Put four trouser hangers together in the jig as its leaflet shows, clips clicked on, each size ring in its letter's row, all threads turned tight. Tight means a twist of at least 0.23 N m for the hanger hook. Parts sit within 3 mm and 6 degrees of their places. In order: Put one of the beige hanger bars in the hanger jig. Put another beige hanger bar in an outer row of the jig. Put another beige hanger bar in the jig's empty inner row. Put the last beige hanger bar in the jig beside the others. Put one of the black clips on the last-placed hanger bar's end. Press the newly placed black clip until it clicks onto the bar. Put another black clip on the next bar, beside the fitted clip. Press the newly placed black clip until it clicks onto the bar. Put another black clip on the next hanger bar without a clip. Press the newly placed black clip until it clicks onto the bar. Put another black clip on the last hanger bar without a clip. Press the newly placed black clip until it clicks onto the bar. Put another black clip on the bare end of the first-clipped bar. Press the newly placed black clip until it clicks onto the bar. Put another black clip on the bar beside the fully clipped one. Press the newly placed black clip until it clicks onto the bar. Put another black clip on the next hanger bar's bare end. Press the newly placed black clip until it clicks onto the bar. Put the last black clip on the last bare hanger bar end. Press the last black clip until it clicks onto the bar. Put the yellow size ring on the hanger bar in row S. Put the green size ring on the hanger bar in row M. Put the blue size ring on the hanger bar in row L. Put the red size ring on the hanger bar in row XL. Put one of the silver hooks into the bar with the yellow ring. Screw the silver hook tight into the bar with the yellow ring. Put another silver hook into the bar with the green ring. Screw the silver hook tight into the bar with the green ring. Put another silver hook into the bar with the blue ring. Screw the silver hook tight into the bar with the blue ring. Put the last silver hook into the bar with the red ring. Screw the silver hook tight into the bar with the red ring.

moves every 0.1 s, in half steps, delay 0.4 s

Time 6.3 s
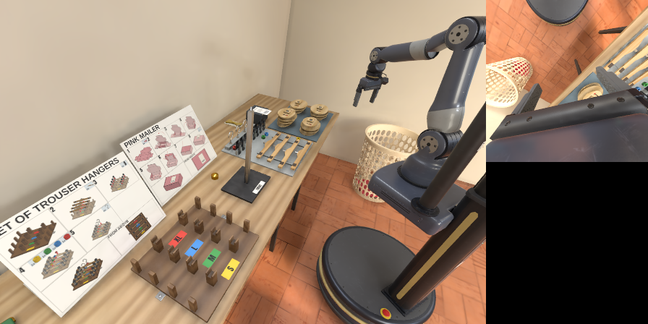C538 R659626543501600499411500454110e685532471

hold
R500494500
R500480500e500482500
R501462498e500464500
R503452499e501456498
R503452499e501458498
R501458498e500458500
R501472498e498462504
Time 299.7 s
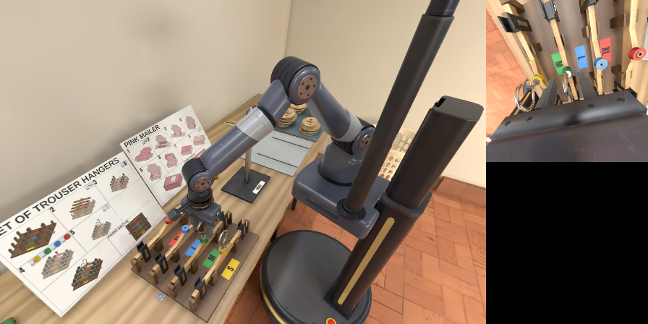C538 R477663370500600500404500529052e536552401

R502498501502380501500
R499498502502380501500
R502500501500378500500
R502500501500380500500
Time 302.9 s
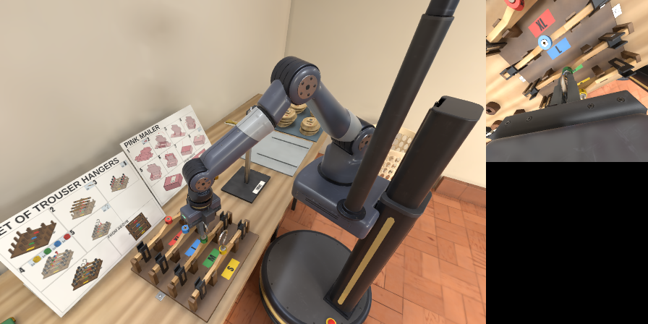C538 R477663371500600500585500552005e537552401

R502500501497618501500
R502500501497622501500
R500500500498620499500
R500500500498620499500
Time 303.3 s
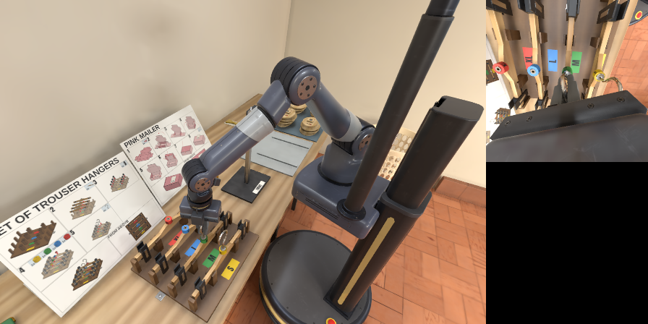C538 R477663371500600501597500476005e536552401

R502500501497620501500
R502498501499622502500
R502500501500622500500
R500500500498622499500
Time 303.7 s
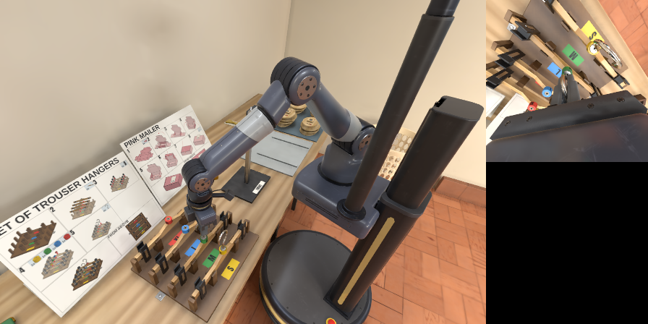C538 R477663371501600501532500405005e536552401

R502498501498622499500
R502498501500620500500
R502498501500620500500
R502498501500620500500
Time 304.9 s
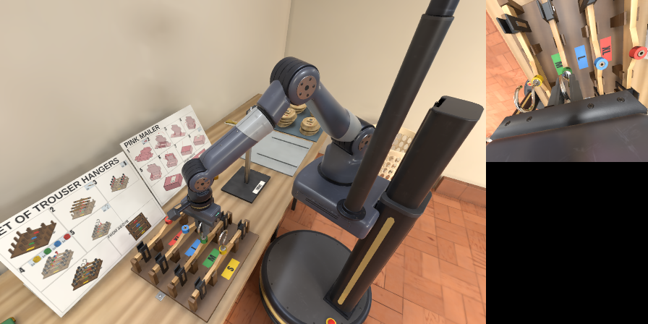C538 R477663370500600500415500552021e536552401

R502500501500450500500
R502498501501404503500
R501498503501384503500
R502498501500378500500
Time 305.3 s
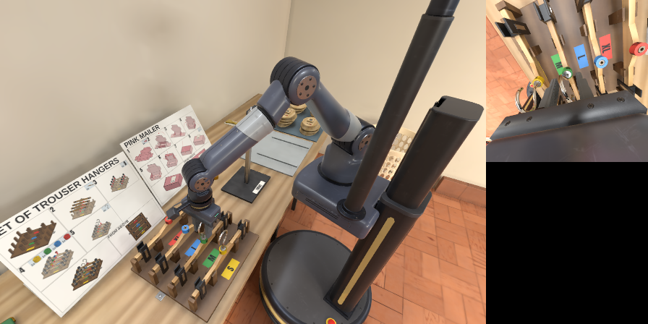C538 R477663370500600499415501553035e536552401

R502498501500378500500
R502498501502382501500
R501500503502382501500
R500500500500382500500
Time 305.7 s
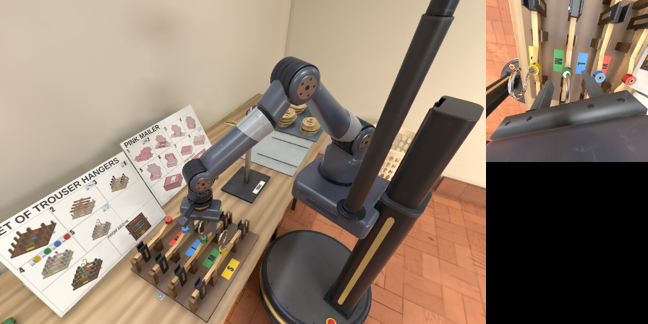C538 R477664371500600500401500485058e536552401

R502498501500378500500
R502498501500380500500
R501498503502378501500
R501500503501380503500
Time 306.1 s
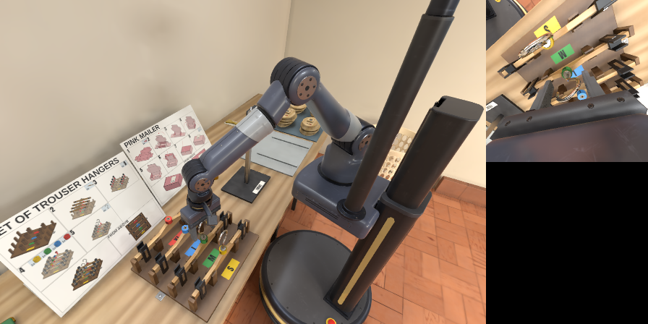C538 R477664371501600500449501414058e536552401

R502500501500382500500
R502498501500378500500
R502498501500380500500
R502498501502382501500
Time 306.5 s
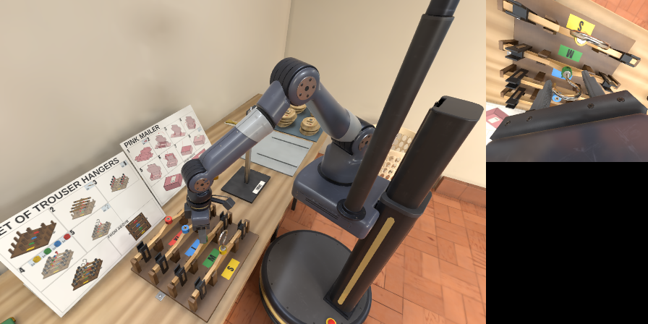C538 R477664371500600501536501407058e536552401

R500498500501382503500
R502498501499382502500
R501498503500380500500
R502498501502378501500
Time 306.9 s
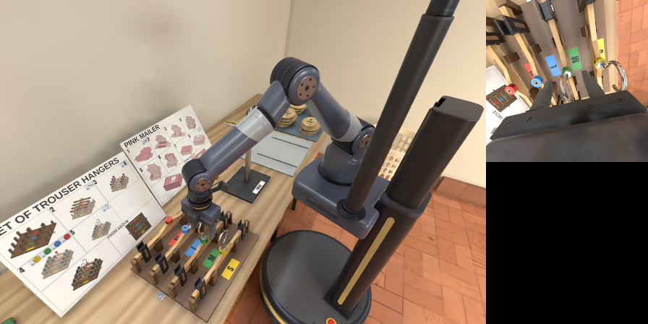C538 R477664371500600500596500471058e536552401

R502500501501380503500
R502500501499380502500
R502498501500380500500
R502498501502388501478
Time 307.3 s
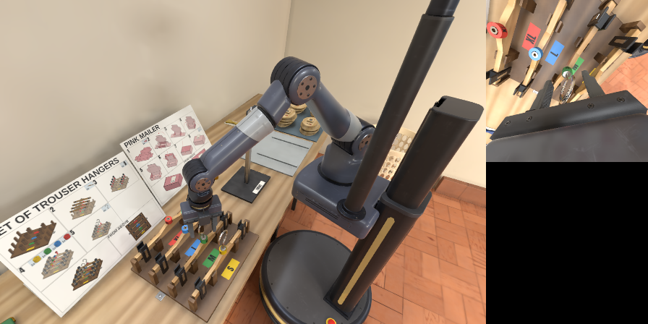C538 R477664371500600500583500556058e536552401

R502498501502432501500
R502498501500474500500
hold
hold
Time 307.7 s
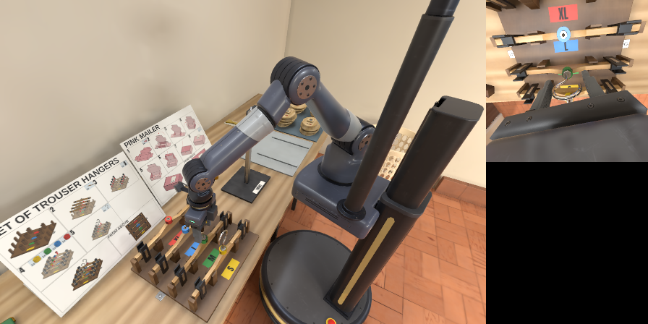C538 R477664370500600500508500600058e536552401

R500500500
hold
hold
hold
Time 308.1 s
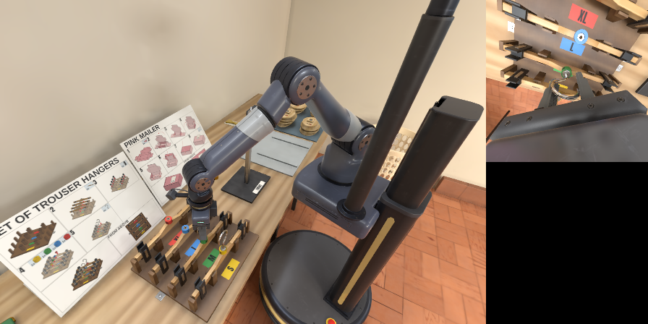C538 R477664371500600500487500599037e536552401

R502498501500548500463
R502498501500596500500
R502498501500614500500
R502500501498616499500
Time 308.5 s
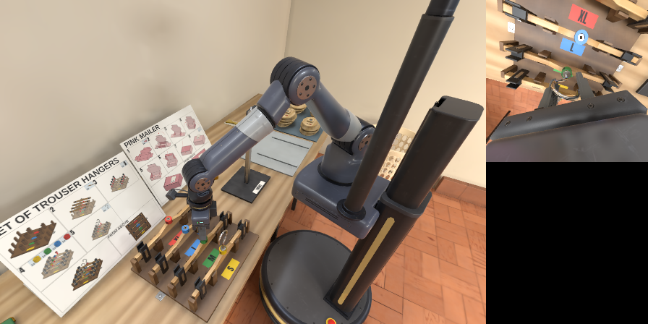C538 R477664370500600500487500599037e536552401

R501500503498614499500
R501500503500614500500
R501500503500612500500
R501500503500614500500
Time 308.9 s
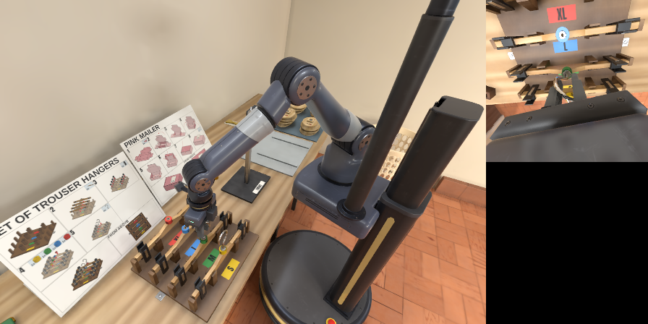C538 R477664370500600500551500586011e536552401

R501500503498600499500
R502500501500586500500
R502500501500568500500
R502500501500552500500
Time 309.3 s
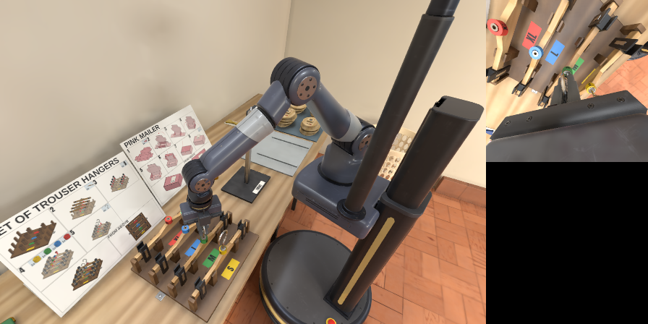C538 R477664370500600501598500519005e536552401

R501500503499536502500
R503500503499526502500
R504500502500516500500
hold
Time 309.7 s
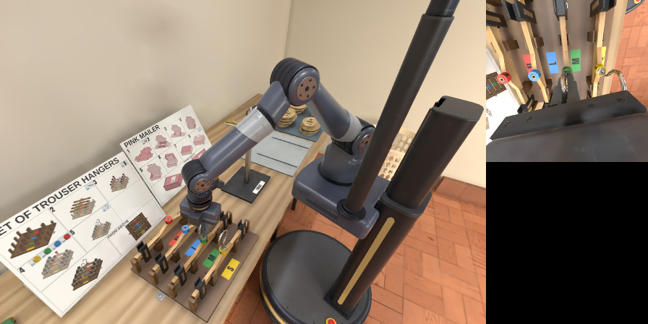C538 R477664370500600501592500461005e536552400

hold
R501500503498502499518
hold
R502498501
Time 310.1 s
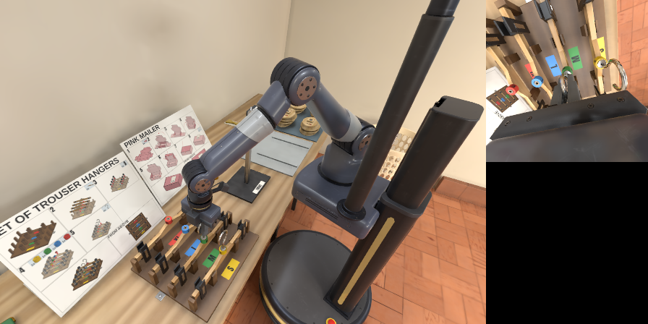C538 R477664370500600501585501448006e536552400

hold
hold
hold
R500482500
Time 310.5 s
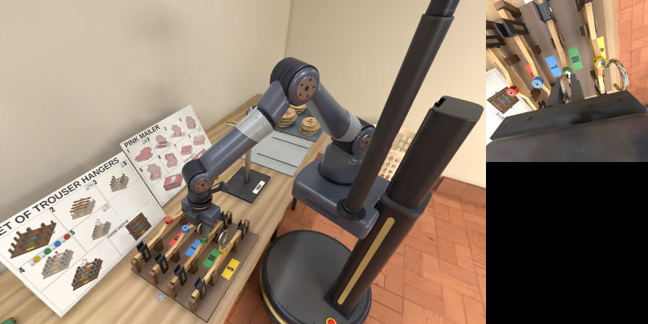C538 R477664371500600500585500447023e536552401

R500464500
R499434502502498501500
R500416511
R493422549
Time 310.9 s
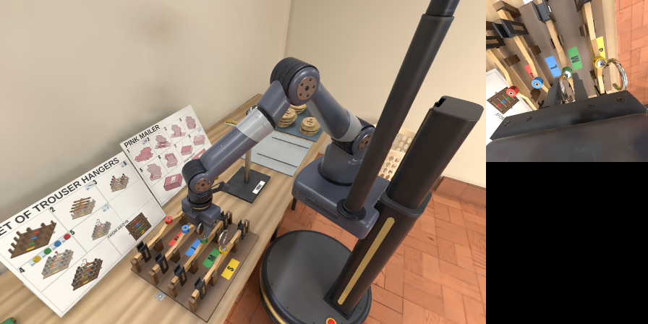C538 R477663370500600500585500447024e537552401

R485446593
R482472620500498500500
R482488631
R486496633
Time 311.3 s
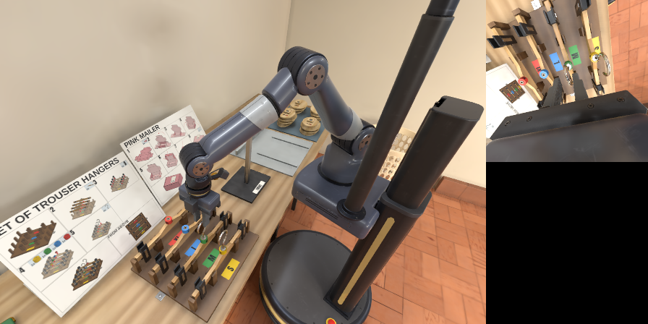C538 R476647374500600501585501448024e541544405

R489498634
R493498636
R496498633
R499500632502498501500
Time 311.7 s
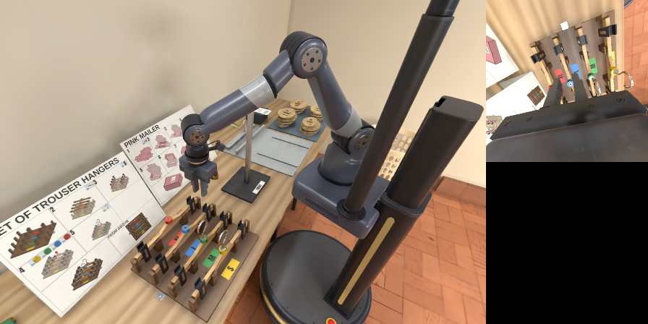C538 R472644401500600500586500448024e541539419

R503502632
R506504635
R510504632
R513506635
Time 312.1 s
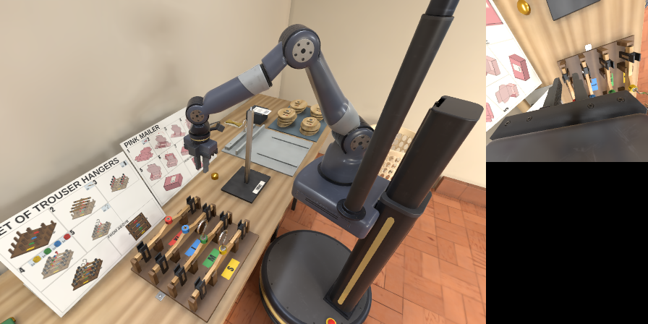C538 R471644430500600500586500449024e541538432

R516508632
R522510635
R526510635502498501500
R529510627
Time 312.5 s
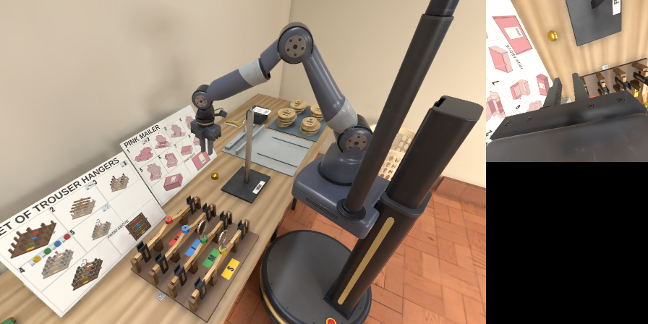C538 R472645459500600500586500449024e541539446

R530510630
R534514627
R538514627
R544516629
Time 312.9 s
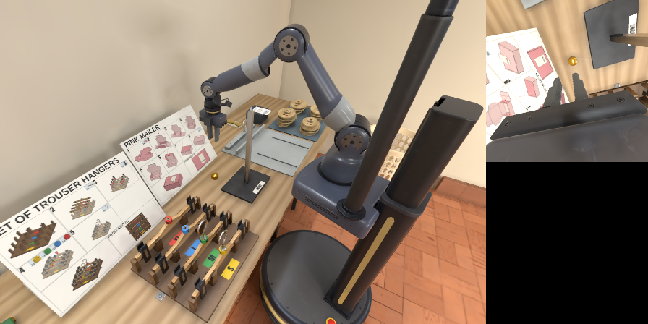C538 R476647488499600500587501450024e542542460

R544516623500498500500
R548520624
R552520624
R555520623503500499500
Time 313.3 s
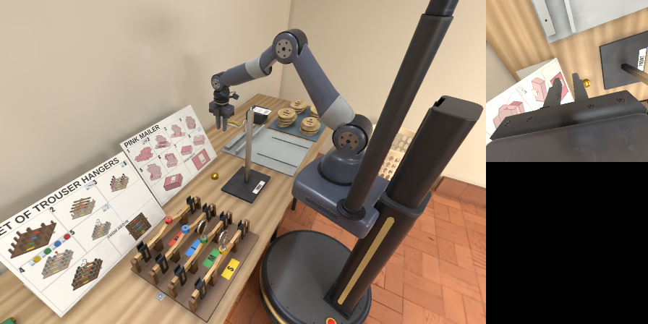C538 R484651515499600500587500450024e543548474

R556520619
R559524618502498501500
R560524612
R556526599
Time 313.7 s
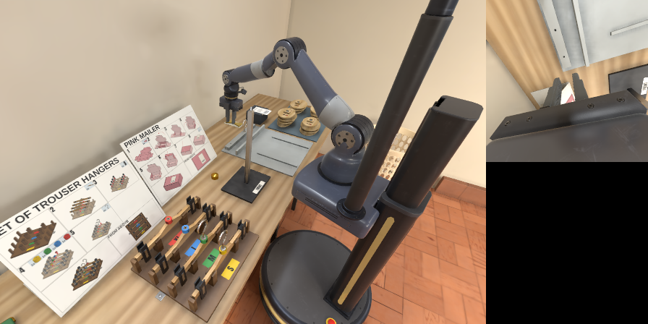C538 R494655542500600500587500451024e547558489

R550528584
R532528553
R517526527
R507514509
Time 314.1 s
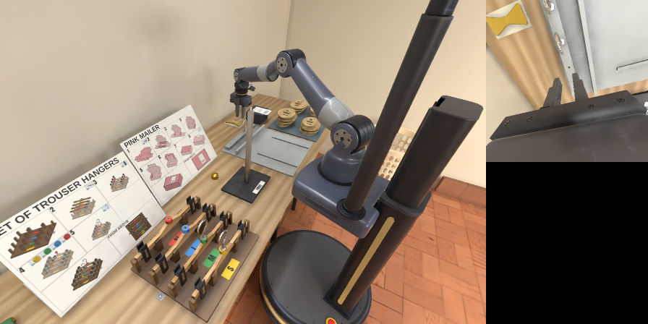C538 R506661567500600500588500452024e552571503

hold
hold
hold
hold
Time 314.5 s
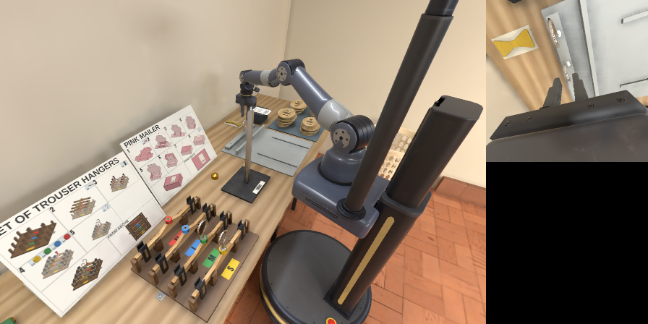C538 R511666575500600500588500452024e554579507

hold
R500498496
hold
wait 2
R501510498
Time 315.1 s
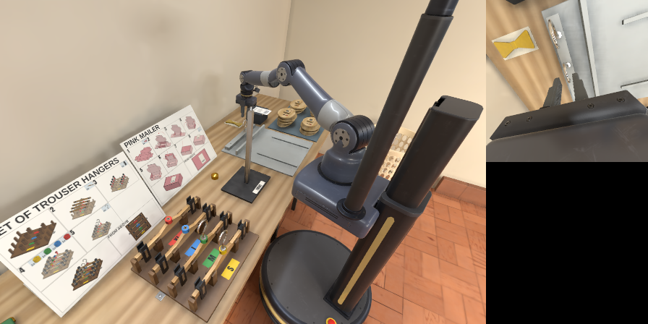C538 R511666575500600500588500452024e554579507

R501520498
R501534498499498497500
R501542498
R502550496500500500500
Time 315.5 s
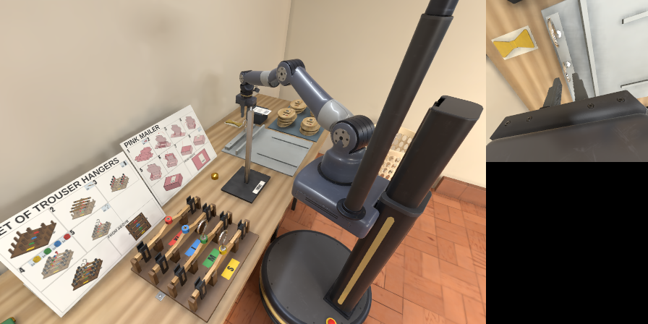C538 R511667574499600500588501452024e554579507

R503546499
R503538499
R500526500
R500512500
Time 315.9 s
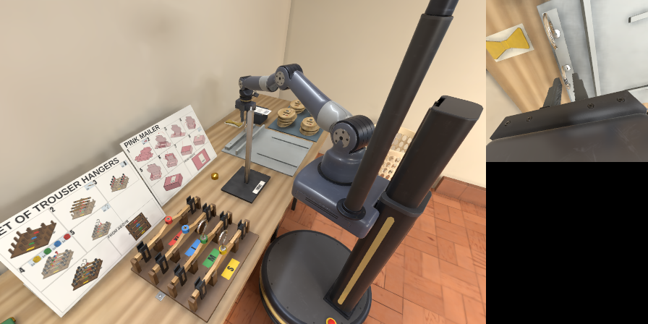C538 R510676574501600500588499452024e553585508

hold
hold
R503498499500500500476
hold
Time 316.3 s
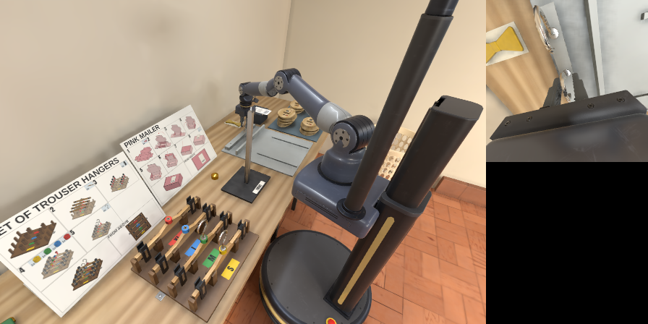C538 R510682574500600500588500452024e552589509

hold
R501500498
hold
hold
hold
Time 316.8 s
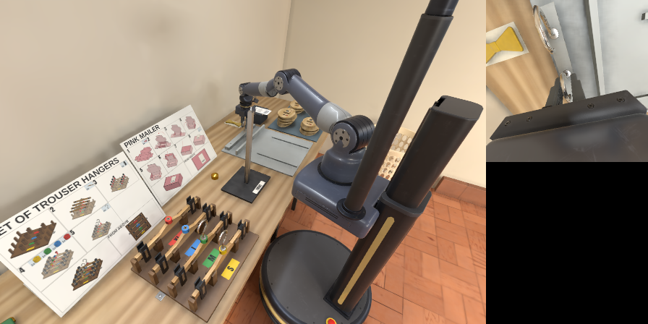C538 R511682574500600500588500452009e552589509

hold
R501486498
R500468496
R494444484
R484432465500498500500
R469436433500496500500
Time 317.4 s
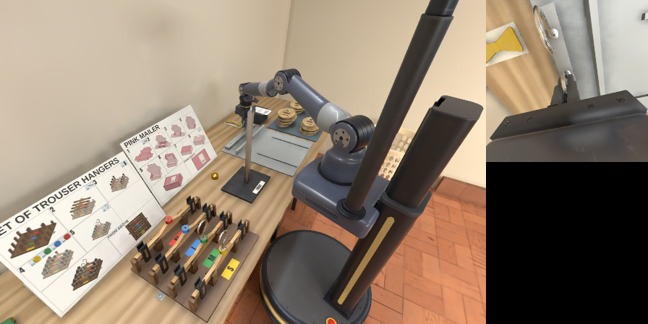C538 R511682574501600500588499452005e552588509

R458448404500496500500
R453454389500496500500
R453458389498496499500
R455462390498494499500
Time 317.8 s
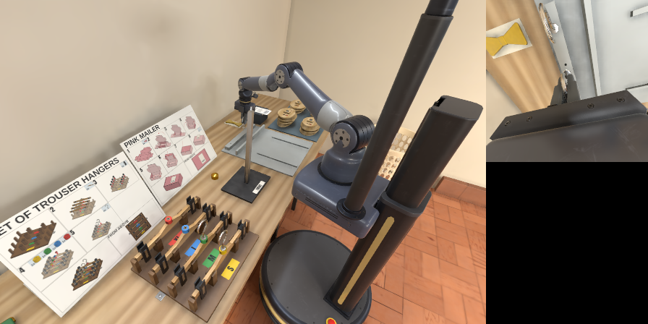C538 R508671569500600500588500453005e551575504

R456462388
R458464387497496501500
R457466385497494501500
R460468383498494499500
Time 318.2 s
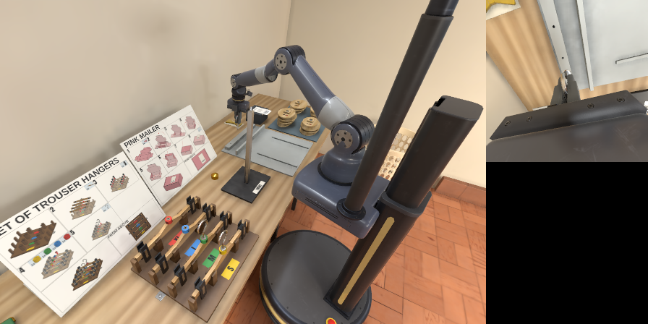C538 R498661546501600500590500456005e547559490

R460470383500496500500
R462474384500496500500
R465476381498494499500
R466478379497494501500
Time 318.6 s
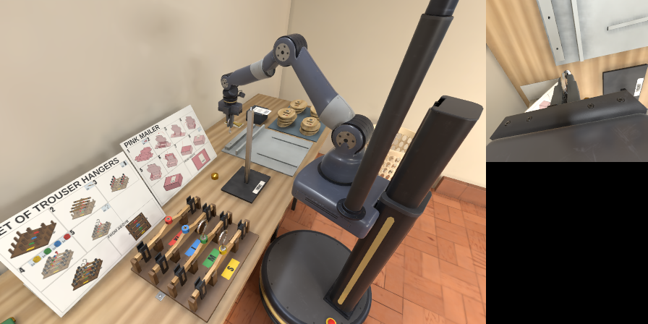C538 R488654521500600500591500460005e544549476

R468480380499494502500
R468482378500494500500
R471486377498496499500
R473488378498496499500
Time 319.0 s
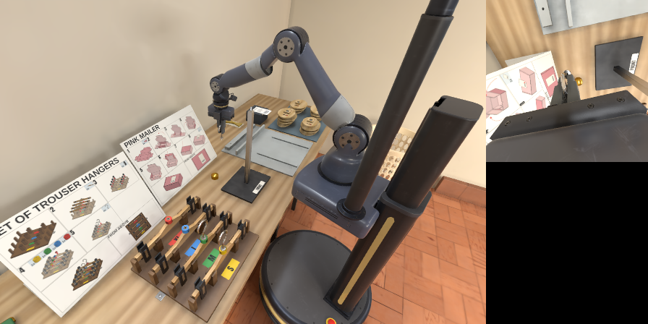C538 R481649498501600500593499463005e543544465

R475490379497494501500
R474492374499494502500
R477496378500494500500
R479498379498494499500
